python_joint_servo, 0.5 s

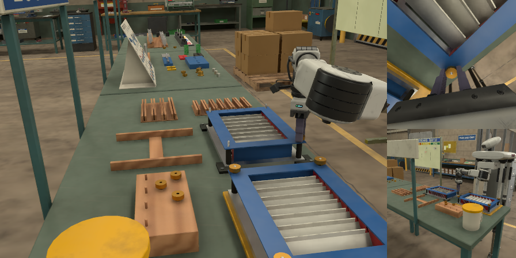R joints -28 101 80 138 75 88 -78, 473 -215 83, 0 0 -100, -53 -85 0, 25. Torso joints 689. Base. Camera 897 719 488, -11 -93 -36, -99 13 -3
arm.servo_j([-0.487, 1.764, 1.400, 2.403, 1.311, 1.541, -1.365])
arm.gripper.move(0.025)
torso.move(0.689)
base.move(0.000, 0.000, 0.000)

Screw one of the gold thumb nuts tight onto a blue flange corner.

arm.servo_j([-0.488, 1.764, 1.402, 2.402, 1.312, 1.540, -1.364])
arm.gripper.move(0.038)
